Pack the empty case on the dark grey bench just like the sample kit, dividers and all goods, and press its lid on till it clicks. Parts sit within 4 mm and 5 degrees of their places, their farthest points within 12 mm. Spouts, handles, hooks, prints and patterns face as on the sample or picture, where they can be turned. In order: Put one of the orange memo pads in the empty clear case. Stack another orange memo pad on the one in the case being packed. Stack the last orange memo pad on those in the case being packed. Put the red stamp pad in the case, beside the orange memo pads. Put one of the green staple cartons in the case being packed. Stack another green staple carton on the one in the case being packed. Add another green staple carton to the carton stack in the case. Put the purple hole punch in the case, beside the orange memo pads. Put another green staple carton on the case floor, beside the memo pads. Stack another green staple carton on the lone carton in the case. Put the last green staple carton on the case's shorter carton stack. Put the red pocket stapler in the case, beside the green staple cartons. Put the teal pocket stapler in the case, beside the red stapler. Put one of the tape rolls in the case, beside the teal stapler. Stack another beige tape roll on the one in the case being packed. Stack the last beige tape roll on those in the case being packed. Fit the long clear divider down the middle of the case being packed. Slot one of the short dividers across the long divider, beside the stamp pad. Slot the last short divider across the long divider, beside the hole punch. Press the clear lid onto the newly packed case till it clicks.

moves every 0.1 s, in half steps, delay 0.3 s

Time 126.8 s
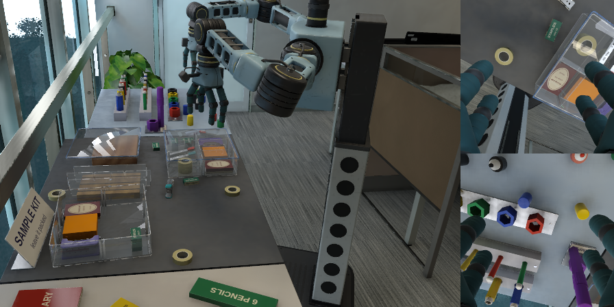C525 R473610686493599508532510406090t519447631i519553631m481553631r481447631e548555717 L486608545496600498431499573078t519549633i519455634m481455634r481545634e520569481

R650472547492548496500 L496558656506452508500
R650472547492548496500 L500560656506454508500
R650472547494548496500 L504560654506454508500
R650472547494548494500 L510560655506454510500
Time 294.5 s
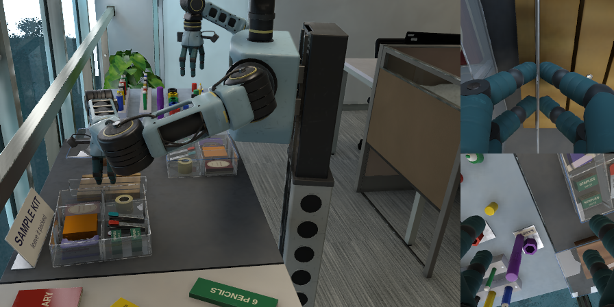C525 R470598631500600500478500402090t519447631i519553631m481553631r481447631e534576657 L419649520500600500485500599000t519507630i519493630m481494631r481508631e451592450

L502488498
L502476498
L502460498
L502448498
L502434496
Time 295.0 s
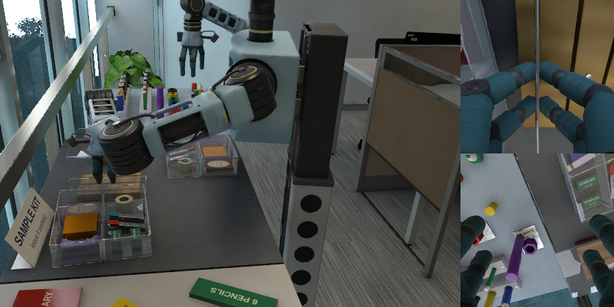C525 R470598631500600500478500402090t519447631i519553631m481553631r481447631e534576657 L419648520500600500485500599000t519507630i519493630m481494631r481507631e451592450

L502426490
L505432470500498500500
L511450446
L518470415500496498500
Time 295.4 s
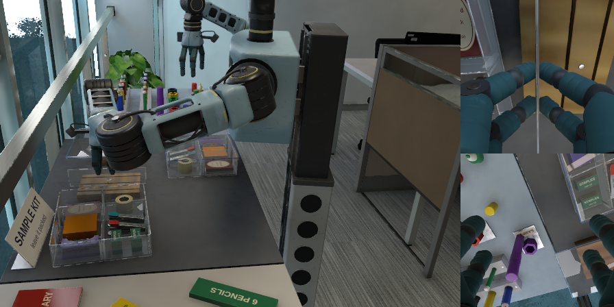C525 R470598631500600500478500402090t519447631i519553631m481553631r481447631e534576657 L419638520500600500485500599000t519507630i519493630m481494631r481507631e450588450

L524486387500494498500
L527494361500492498500
L530498343500492500500
L532500335498492500500
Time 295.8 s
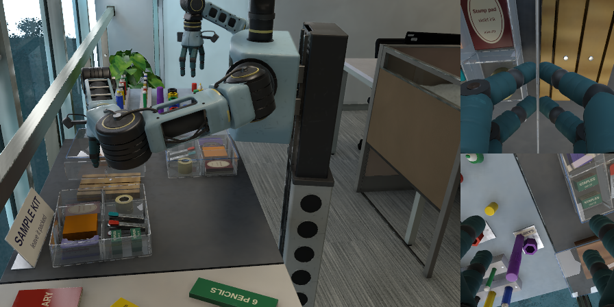C525 R470598631500600500478500402090t519447631i519553631m481553631r481447631e534576657 L421632509500600501484499599000t519507630i519493630m481494631r481507631e454585440

L534500335498492498500
L531500353498492498500
L526500379
L518506417
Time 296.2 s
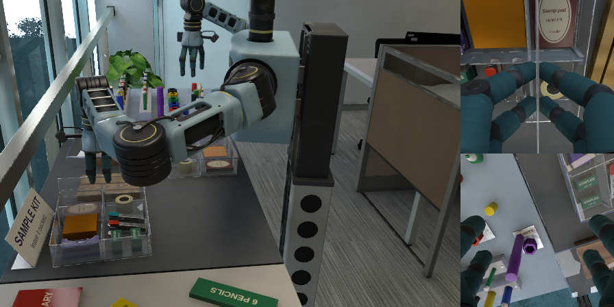C525 R470598631500600500478500402090t519447631i519553631m481553631r481447631e534577657 L425632485499600501479499598000t519507630i519493630m481494631r481507631e468583421

L511510446498498500500
hold
hold
hold
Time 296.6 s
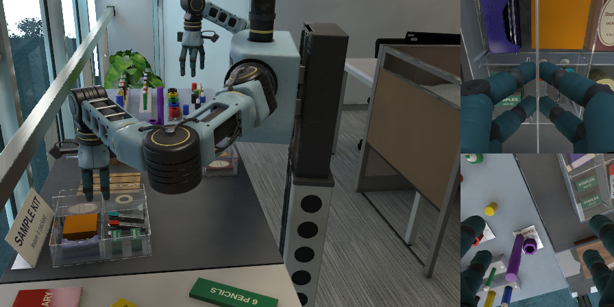C525 R470598631500600500478500402090t519447631i519553631m481553631r481447631e533576657 L428633469500600500477500597000t519507630i519493630m481494631r481507631e480580412

hold
hold
L502506498
L502514496
L504522496
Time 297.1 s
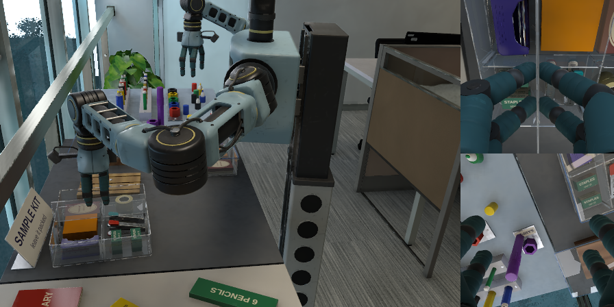C525 R470598631500600500478500402090t519447631i519553631m481553631r481447631e533576657 L428633467500600500476500597000t519507630i519493630m481494631r481507631e481580412

L504526498
L502528500
L502532500
L502538498
